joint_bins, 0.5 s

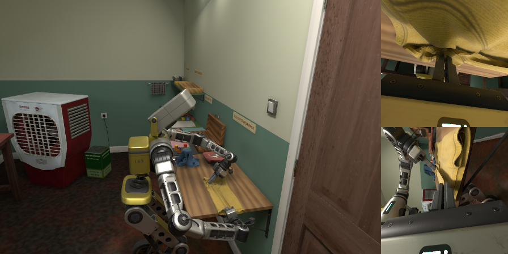R joints 10 58 -23 79 -38 82 -33, 383 -272 775, 5 98 -17, 31 -18 -93, 2. L joints 75 8 -89 67 -68 103 -118, 364 9 782, -65 -1 -76, 1 -100 0, 5. Torso joints 303. Base. Camera -30 -1246 1570, 19 93 -31, 98 -19 3

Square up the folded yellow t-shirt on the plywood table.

129 128 128 127 128 130 126 30 132 135 129 147 121 118 138 51 128 128 128 128
